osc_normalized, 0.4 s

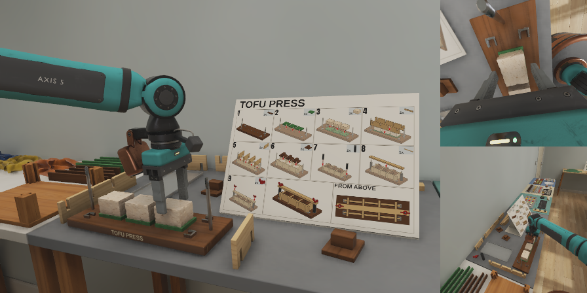R 562 -260 926, 0 -1 -100, -98 -20 0, 70. Base. Camera 126 -773 1185, 75 63 -22, 63 -77 -7

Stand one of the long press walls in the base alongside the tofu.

[0.033, 0.489, 0.171, -0.001, 0.002, -0.567, -0.28, 0.000, 0.000, 0.000]
